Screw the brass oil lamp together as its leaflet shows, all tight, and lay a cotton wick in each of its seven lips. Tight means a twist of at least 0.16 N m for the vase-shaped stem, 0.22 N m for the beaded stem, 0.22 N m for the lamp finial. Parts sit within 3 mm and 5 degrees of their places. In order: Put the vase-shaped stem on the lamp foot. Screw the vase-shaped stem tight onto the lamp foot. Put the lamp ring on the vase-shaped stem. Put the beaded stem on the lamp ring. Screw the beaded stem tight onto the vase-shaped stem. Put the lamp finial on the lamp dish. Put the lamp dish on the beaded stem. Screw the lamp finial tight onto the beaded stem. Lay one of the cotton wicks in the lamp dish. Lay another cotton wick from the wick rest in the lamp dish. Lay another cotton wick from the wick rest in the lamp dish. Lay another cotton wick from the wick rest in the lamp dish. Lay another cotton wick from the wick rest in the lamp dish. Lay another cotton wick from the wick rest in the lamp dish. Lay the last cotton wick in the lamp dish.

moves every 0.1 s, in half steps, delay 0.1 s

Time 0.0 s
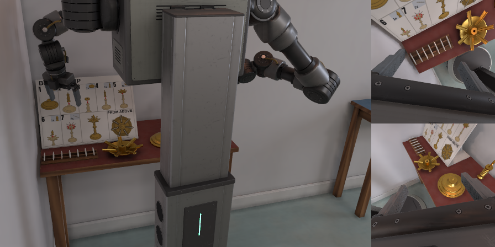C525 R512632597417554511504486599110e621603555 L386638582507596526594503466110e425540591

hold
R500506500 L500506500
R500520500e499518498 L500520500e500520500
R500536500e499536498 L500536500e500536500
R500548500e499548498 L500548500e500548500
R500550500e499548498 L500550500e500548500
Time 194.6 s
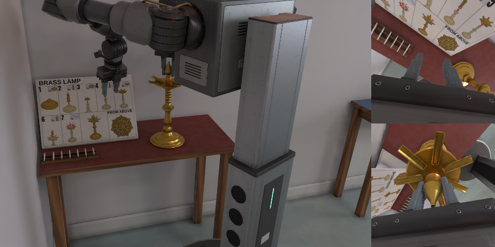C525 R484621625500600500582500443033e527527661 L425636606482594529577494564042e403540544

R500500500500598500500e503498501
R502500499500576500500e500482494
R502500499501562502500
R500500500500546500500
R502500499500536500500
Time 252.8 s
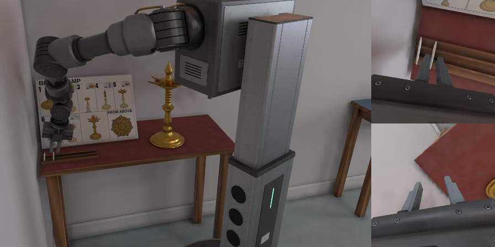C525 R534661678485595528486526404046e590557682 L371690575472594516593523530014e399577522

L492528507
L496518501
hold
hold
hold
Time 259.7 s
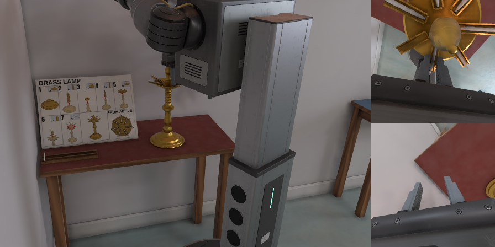C525 R534661679485595528486526404046e590557682 L492626613501600497584500554014e446530583

L499476498
L493452494
L469438479
L441446462e444450452
L405466450501502504500
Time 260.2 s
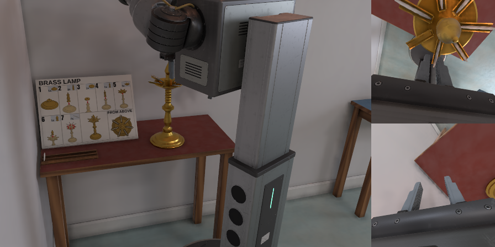C525 R535661679485595528486525404046e590557682 L487616609501600498584500554014e440522578

L380494446505504507500
L369520450505508509500
L368540459506508511500
L372556466507510512500
L374566470507510514500e437538444
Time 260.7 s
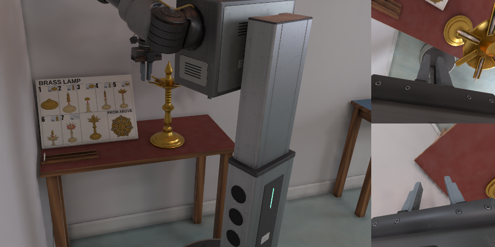C525 R534661678485595528486526404046e590557682 L456622598494600503587504549014e419524561

L378572474510510516500e445542448
L379578478511510517500
L382584481511512517500
L385588482509512518500
L388588484509512518500e455584442
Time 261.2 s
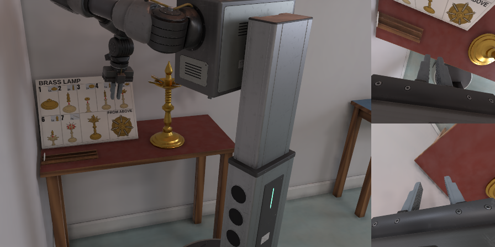C525 R534661678485595528486526404046e590557682 L426641592482598511590512541014e406537548

L387588482509510518500e458586437
L388590479509510518500e462596425
L387590477509510520500e467590422
L389588475509510518500e476584422
L389584470509510518500e482574421
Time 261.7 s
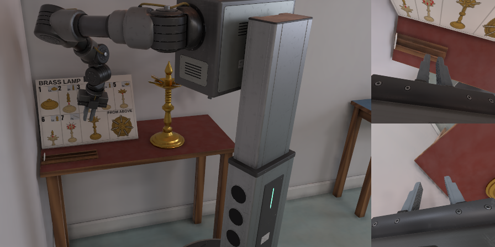C525 R534661678485595528486526404046e590557682 L399663587469593519591524534014e398559531

L391582463508510516500e488566428
L391580459507508514500e494570426
L392576454507508514500e500564436
L399574450507506512500
L418558456
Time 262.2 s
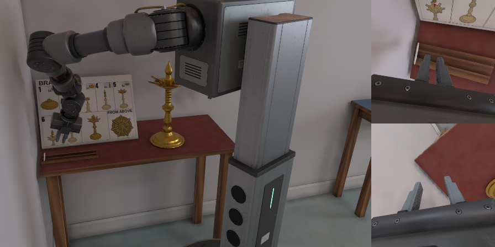C525 R534661678485595528486526404046e590557682 L375681577460588525590533529014e396572518

L443542466503502503500e507540468
L470522481e506528475
hold
hold
hold
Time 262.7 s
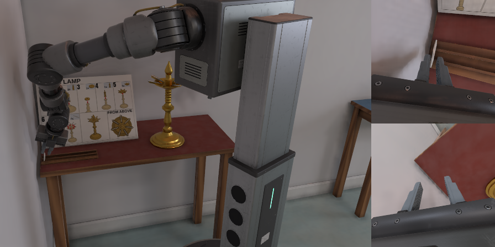C525 R534661678485595528486526404046e590557682 L364689571458587527590534529014e398580511

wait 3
L503500501
hold
hold
L500500500
hold
L498502501
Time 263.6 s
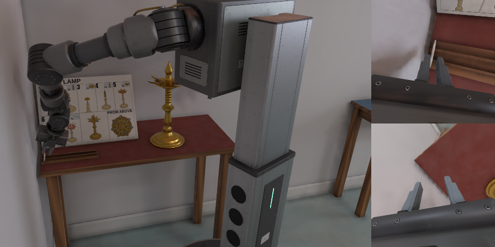C525 R534661678485595528486526404046e590557682 L365689571458587527590534529014e398580511

L493514505
L486526509
L484530510
L486526507
L491516505
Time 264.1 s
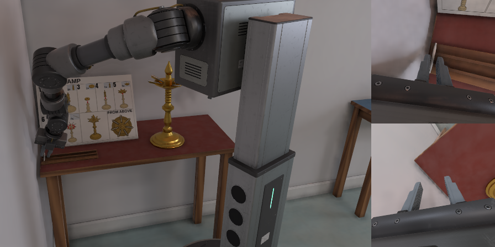C525 R534661679485595528486526404046e590557682 L362695573458587527590534528014e400585515

hold
L498500501
hold
hold
L500500500500500500487
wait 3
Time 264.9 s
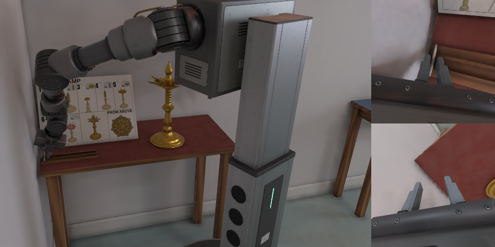C525 R534661678485595528486526404046e590557682 L361695573458587527590534529006e400585516

hold
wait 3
L501484502
L505464507
L521436522497504499500
L543420542494508496500
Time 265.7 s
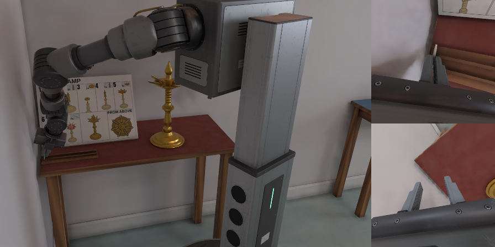C525 R534661679485595528486526404046e590557682 L362691574458587527590534528005e398581514

L566408557491512493500
L580404560488516490500
L591402556485520488500
L594402549484522487500e496426548
L599404538484522485500
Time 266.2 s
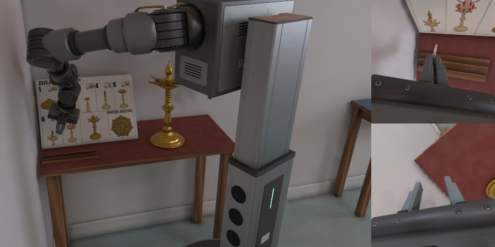C525 R534661679485595528486526404046e590557682 L377670586466591525594530516005e396568519

L603402532485524482500
L610404526485524482500
L610406521486524484500
L615406518487524483500
L616408515487526483500
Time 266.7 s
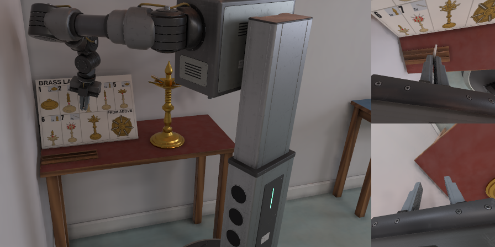C525 R534661678485595528486526404046e590557682 L405644594484597519598518492005e397548531

L619414512489524483500
L624418512490522484500e524442549
L628426513490520484500e531444557
L632430518493518486500
L633440521494514489500e550450573
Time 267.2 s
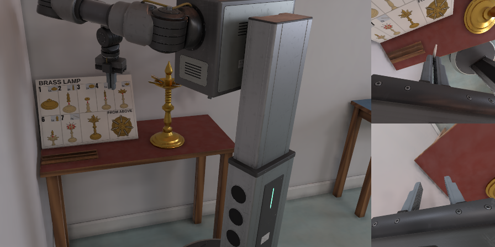C525 R534661678485595528486526404046e590557682 L432626597498599513596505474005e402537540

L636448527e564438583
L636464533e576448591
L634478540e584472595
L625500544e582498591
L603520543e576518581
